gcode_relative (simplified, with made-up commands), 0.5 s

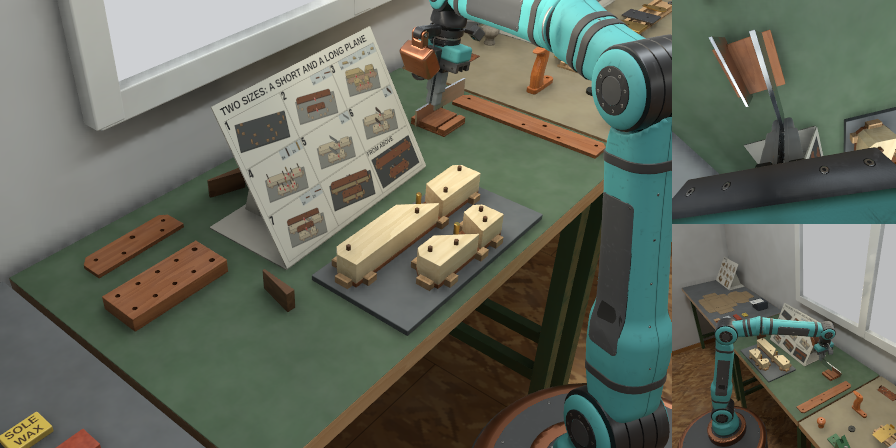R 449 -520 951, 9 15 -98, -84 54 0, 4. Base. Camera 340 978 1730, 17 -79 -60, -98 -20 -1

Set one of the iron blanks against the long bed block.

G91 G1 X13.1 Y78.0 Z38.1 A0.1 B0.2 C-10.6 S0.0
